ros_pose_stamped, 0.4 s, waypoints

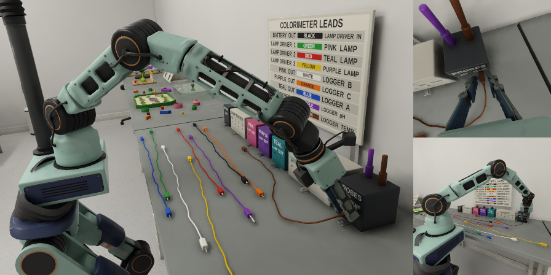R 627 -435 840, 52 -1 -85, -2 -100 0, 30. Base. Camera 160 -967 1266, 25 91 -33, 95 -29 -7
pose: {position: {x: 0.6270, y: -0.4347, z: 0.8396}, orientation: {x: 0.963, y: -0.010, z: 0.269, w: 0.003}}
gripper: {position: 0.0299}
base: {forward: 0.0000, left: 0.0000, turn_left: 0.000}

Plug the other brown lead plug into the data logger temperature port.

pose: {position: {x: 0.6144, y: -0.4315, z: 0.8638}, orientation: {x: 0.963, y: -0.008, z: 0.269, w: 0.003}}
base: {forward: 0.0001, left: 0.0000, turn_left: 0.000}
